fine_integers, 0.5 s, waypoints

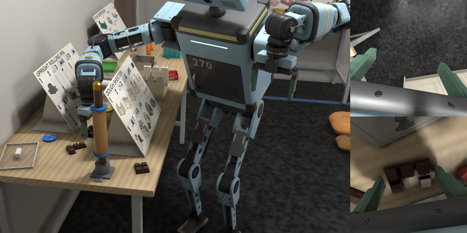R 517 -347 20, -1 0 -100, -97 -26 1, 89. L 462 388 363, 0 0 -100, 0 100 0, 110. Base. Camera 1654 778 887, -76 -47 -45, -54 84 3
51733,-34721,1967,24873,-19105,-139,8873,46183,38835,36278,21,-31411,3,11000,0,0,0

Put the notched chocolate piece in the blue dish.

51737,-34718,1665,24881,-19109,-125,8873,46217,38834,36356,20,-31421,7,11000,12,6,0
